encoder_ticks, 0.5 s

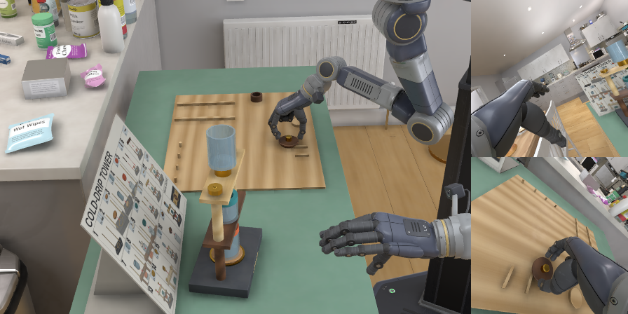R joints 51 -18 51 113 32 -68 -30, 44 -509 42, 0 0 -100, 34 -94 0, 48, tips 15 14 125, 24 77 125, 6 77 126, -10 40 66, -22 39 60. L joints 4 63 -36 38 107 -47 -68, 712 -66 289, 26 -68 -69, -43 56 -71, 96, tips 15 12 123, 21 -106 124, 4 -106 125, -13 -107 122, -28 -104 102. Torso joints 621. Base. Camera 1501 203 1013, -72 -44 -54, -50 86 -3
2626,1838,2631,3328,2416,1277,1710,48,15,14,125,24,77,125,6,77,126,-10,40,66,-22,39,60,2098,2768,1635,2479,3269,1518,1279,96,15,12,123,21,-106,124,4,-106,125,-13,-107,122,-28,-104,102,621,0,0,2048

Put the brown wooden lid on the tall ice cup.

2628,1831,2624,3320,2419,1293,1709,27,15,25,124,23,68,125,6,68,124,-10,40,65,-21,39,59,2098,2768,1635,2478,3269,1518,1279,96,15,12,123,21,-106,124,4,-106,125,-13,-107,122,-28,-104,102,621,0,0,2048
